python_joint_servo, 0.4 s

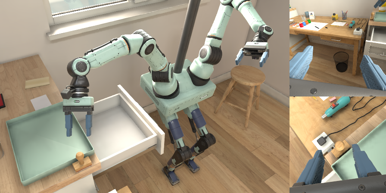R joints 43 10 -38 65 46 62 121, 200 -717 284, 55 -33 -77, -52 -85 0, 56. L joints -15 -26 -13 132 64 52 54, 246 74 331, 41 -89 -22, -90 -35 -25, 94. Torso joints 227. Camera 811 -827 914, -66 41 -63, 53 85 -1
right.servo_j([0.758, 0.175, -0.663, 1.127, 0.803, 1.076, 2.118])
right.gripper.move(0.056)
left.servo_j([-0.259, -0.452, -0.218, 2.310, 1.116, 0.906, 0.950])
left.gripper.move(0.094)
torso.move(0.227)

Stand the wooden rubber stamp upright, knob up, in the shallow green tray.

right.servo_j([0.771, 0.295, -0.626, 1.161, 0.896, 0.949, 2.042])
